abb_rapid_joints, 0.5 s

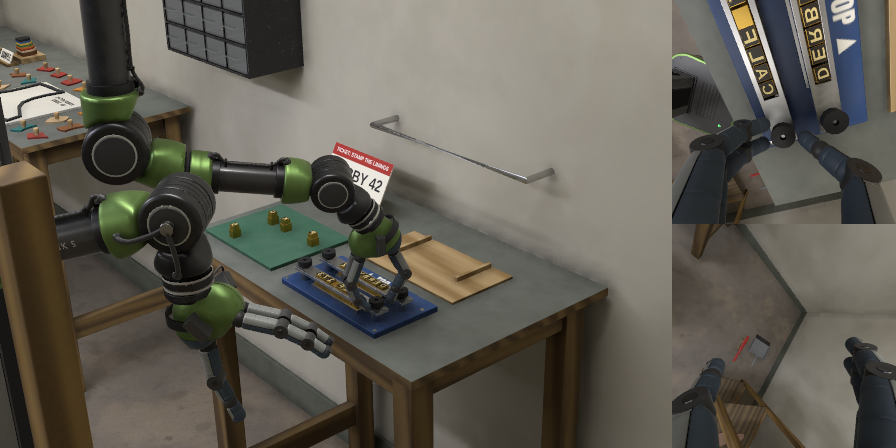R joints 2 -31 134 0 -102 0, 361 -231 229, 67 -2 -74, 74 -2 67, 126, tips 0 -75 146, 12 74 147, -12 74 147. L joints 11 -10 90 -8 -41 -168, 449 304 47, 0 0 -100, 94 33 0, 30, tips 0 24 145, 12 -23 146, -12 -23 146. Torso joints 825. Base. Camera 548 -1250 888, -10 91 -41, 100 9 -4
T_ROB_R: MoveAbsJ [2.2,-30.6,134.5,0.0,-101.6,-0.4], vmax, fine, tool0;
T_ROB_R: g_MoveTo 126.1;
T_ROB_R: Set_thumb [0.0,-74.9,145.6];
T_ROB_R: Set_index [11.5,73.7,146.7];
T_ROB_R: Set_middle [-11.5,73.7,146.7];
T_ROB_L: MoveAbsJ [11.1,-9.6,90.3,-8.2,-41.1,-167.5], vmax, fine, tool0;
T_ROB_L: g_MoveTo 29.8;
T_ROB_L: Set_thumb [0.0,24.0,144.9];
T_ROB_L: Set_index [11.5,-23.2,146.4];
T_ROB_L: Set_middle [-11.5,-22.5,146.0];
Set_torso [824.9];
Set_base [0.0,0.0,0.0];

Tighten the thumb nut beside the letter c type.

T_ROB_R: Set_index [11.5,73.6,146.8];
T_ROB_R: Set_middle [-11.5,73.6,146.8];
T_ROB_L: MoveAbsJ [2.6,-3.5,85.0,-39.6,-70.7,-100.4], vmax, fine, tool0;
T_ROB_L: g_MoveTo 32.2;
T_ROB_L: Set_thumb [0.0,24.9,145.4];
T_ROB_L: Set_index [11.5,-24.2,146.6];
T_ROB_L: Set_middle [-11.5,-23.8,146.3];
Set_base [0.1,0.0,0.0];
